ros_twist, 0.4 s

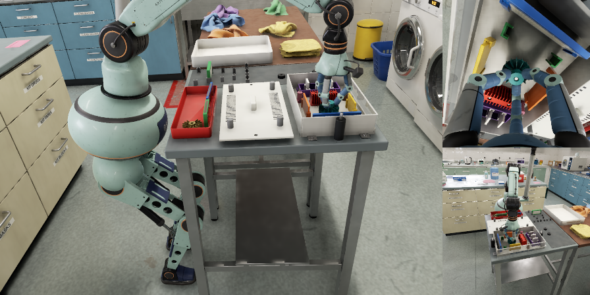R 571 -175 43, 0 0 -100, -100 5 0, 21, tips 0 -18 146, 16 10 147, -16 9 147. Base. Camera 276 -1119 513, -3 84 -54, 100 -1 -7

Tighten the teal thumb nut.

twist: {linear: {x: -0.001, y: 0.002, z: 0.001}, angular: {x: 0.02, y: -0.01, z: 1.11}}
gripper: {position: 0.034}
thumb: {thumb_x: 0.000, thumb_y: -0.025, thumb_z: 0.003}
index: {index_x: 0.023, index_y: 0.013, index_z: 0.003}
middle: {middle_x: -0.026, middle_y: 0.018, middle_z: 0.003}
cmd_vel: {linear: {x: 0.000, y: 0.000}, angular: {z: 0.000}}
